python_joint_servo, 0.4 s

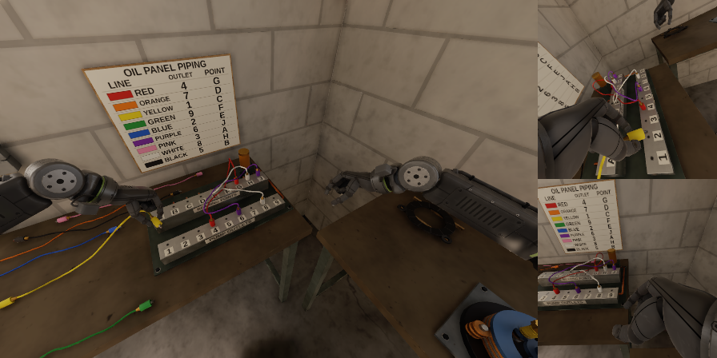R joints 56 65 -57 110 96 -49 38, 501 -171 177, -22 65 -73, 97 22 -10, 17, tips 13 19 105, 13 60 105, 5 36 62, -8 34 56, -18 33 50. L joints 54 83 -54 115 101 -59 -5, 438 295 162, -17 -13 -98, -80 60 6, 5, tips 14 -27 105, 13 -51 105, 6 -37 56, -9 -35 50, -18 -34 45. Torso joints 745. Base. Head 0 42. Camera 137 1 572, 74 0 -67, 0 -100 0
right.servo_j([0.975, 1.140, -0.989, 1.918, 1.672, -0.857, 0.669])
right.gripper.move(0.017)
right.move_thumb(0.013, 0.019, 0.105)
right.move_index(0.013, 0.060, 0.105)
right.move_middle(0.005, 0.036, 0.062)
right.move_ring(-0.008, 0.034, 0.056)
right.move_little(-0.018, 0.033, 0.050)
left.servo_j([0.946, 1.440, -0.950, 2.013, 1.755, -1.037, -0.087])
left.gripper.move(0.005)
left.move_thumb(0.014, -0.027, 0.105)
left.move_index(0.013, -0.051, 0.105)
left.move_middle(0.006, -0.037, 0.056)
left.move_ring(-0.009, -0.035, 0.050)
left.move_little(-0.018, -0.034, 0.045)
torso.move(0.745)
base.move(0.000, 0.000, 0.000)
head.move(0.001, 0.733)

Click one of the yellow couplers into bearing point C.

right.servo_j([0.975, 1.141, -0.988, 1.919, 1.673, -0.857, 0.668])
right.gripper.move(0.016)
right.move_little(-0.018, 0.033, 0.049)
left.servo_j([1.025, 1.288, -0.935, 1.978, 1.478, -1.112, -0.179])
left.gripper.move(0.000)
left.move_thumb(0.015, -0.032, 0.103)
left.move_index(0.014, -0.047, 0.104)
left.move_little(-0.018, -0.034, 0.046)
